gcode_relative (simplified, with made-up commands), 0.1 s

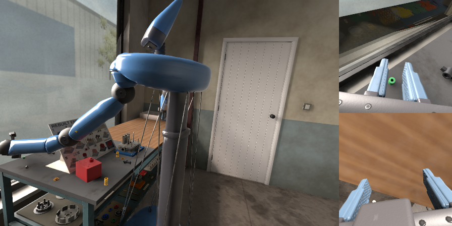R 468 -707 157, 4 -5 -100, 77 -64 6, 94. L 705 465 47, 75 -47 -47, -54 -84 0, 27. Base. Camera -548 800 527, 51 -84 -17, -85 -53 8

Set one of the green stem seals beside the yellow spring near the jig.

T2 G91 G1 X0.4 Y0.8 Z-1.8
